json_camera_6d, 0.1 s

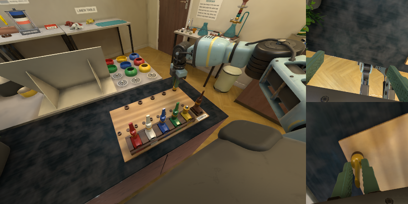R 143 -112 652, 1 66 75, 33 70 -63, 17. L -376 108 180, 0 67 74, 88 -36 32, 110. Base. Head -29 48. Camera 467, 0 -67 -74
{"right": {"position": [0.143, -0.112, 0.652], "rotation": [0.943, -0.253, 0.217, 0.334, 0.703, -0.628], "gripper": 0.017}, "left": {"position": [-0.376, 0.108, 0.180], "rotation": [-0.484, -0.650, 0.586, 0.875, -0.360, 0.323], "gripper": 0.110}, "base": [0.000, 0.000, 0.000], "head": [-0.504, 0.837]}

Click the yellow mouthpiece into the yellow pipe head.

{"right": {"position": [0.143, -0.110, 0.653], "rotation": [0.943, -0.253, 0.217, 0.334, 0.703, -0.628], "gripper": 0.000}, "left": {"position": [-0.376, 0.108, 0.180], "rotation": [-0.484, -0.650, 0.586, 0.875, -0.360, 0.323], "gripper": 0.110}, "base": [0.000, 0.000, 0.000], "head": [-0.503, 0.837]}
